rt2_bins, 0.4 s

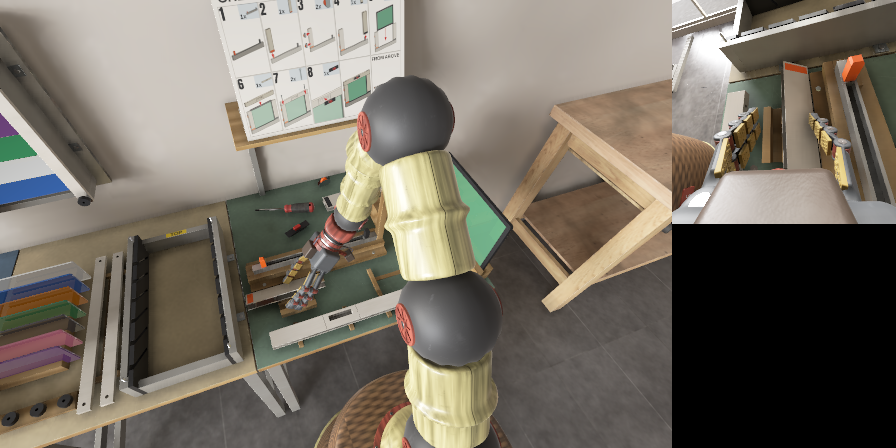R 478 144 49, -15 64 -75, 98 0 -20, 81. Base. Head -19 52. Camera 49 167 867, 58 -20 -79, -32 -95 0

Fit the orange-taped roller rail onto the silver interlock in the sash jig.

0 120 124 122 128 128 128 100 128 128 128 128 128
